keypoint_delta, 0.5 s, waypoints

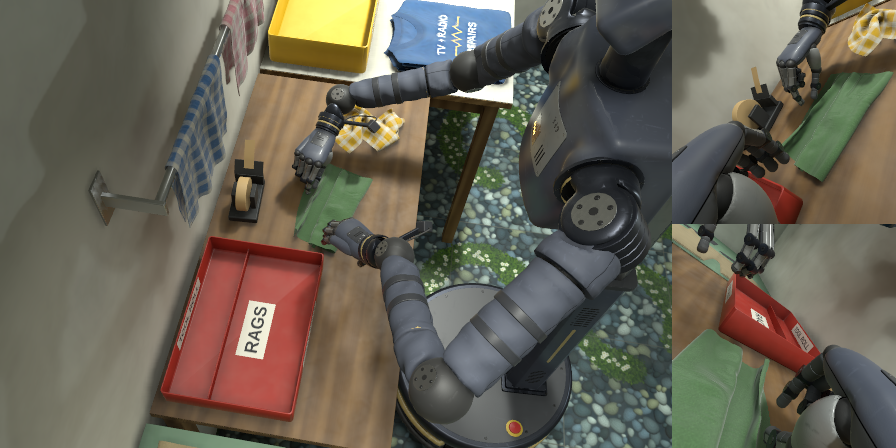R -17 1275 934, -20 88 -42, -39 -47 -79, 10, tips 15 29 124, 15 64 125, 6 44 74, -10 40 66, -22 39 60. L 70 1208 722, -10 98 15, 61 18 -77, 62, tips 15 -8 125, 21 -85 125, 4 -86 125, -13 -86 122, -27 -87 109. Base. Camera 2099, 3 84 54, 100 -3 0

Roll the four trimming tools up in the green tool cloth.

R497506478504502503500498497t500500500i500500500m500500500r500500500l500500499 L503498568553496473475512475t500514500i500486500m500486500r500486500l500488496
